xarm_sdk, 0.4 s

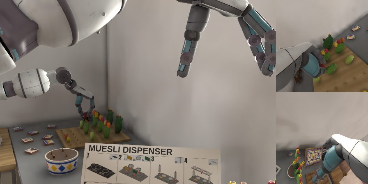R 697 -651 560, 8 -6 -99, 80 -59 10, 119, tips 21 -14 152, 30 130 154, 6 130 155. L 672 578 142, -1 5 -100, -100 -7 0, 10, tips 21 -41 153, 34 -71 154, 9 -71 155. Camera 363 -1115 629, 34 92 -21, 94 -35 1
right.set_servo_cartesian([696.7, -651.4, 560.0, 174.1, 0.1, 53.3])
right.set_gripper_position(850)
right.move_thumb(21.3, -13.6, 151.9)
right.move_index(29.9, 129.6, 153.6)
right.move_middle(5.8, 130.3, 154.5)
left.set_servo_cartesian([672.5, 578.1, 141.7, 179.8, 3.0, -85.8])
left.set_gripper_position(73)
left.move_thumb(21.3, -40.5, 152.9)
left.move_index(33.7, -71.1, 154.4)
left.move_middle(8.6, -71.3, 154.9)

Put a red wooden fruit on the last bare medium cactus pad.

right.set_servo_cartesian([696.6, -651.4, 560.0, 174.1, 0.1, 53.3])
right.move_thumb(21.2, -13.5, 151.9)
right.move_index(30.0, 129.5, 153.6)
right.move_middle(5.7, 130.2, 154.5)
left.set_servo_cartesian([674.0, 578.9, 136.2, 179.8, 3.0, -86.3])
left.set_gripper_position(0)
left.move_thumb(20.8, -43.7, 152.1)
left.move_index(33.3, -70.0, 154.3)
left.move_middle(8.5, -69.1, 154.1)
